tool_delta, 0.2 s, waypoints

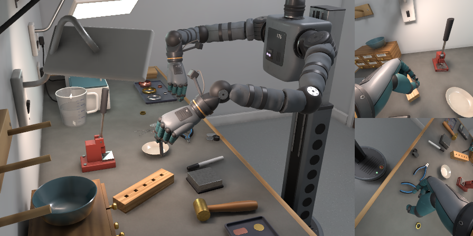R 7 512 1369, -10 92 38, 25 39 -89, 23, tips 15 20 125, 15 73 126, 6 44 74, -10 40 66, -21 39 59. L -46 488 934, -39 87 29, 79 14 60, 0, tips 17 -37 124, 16 -54 125, 6 -45 63, -10 -43 56, -22 -42 51. Camera 617, 0 41 91, 100 0 0

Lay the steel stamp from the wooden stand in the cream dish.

R500500500500500500499t500501500i500500500m500500500r500500500l500500500 L524513506499486519500t503480492i504520490m500500500r500500500l500500500
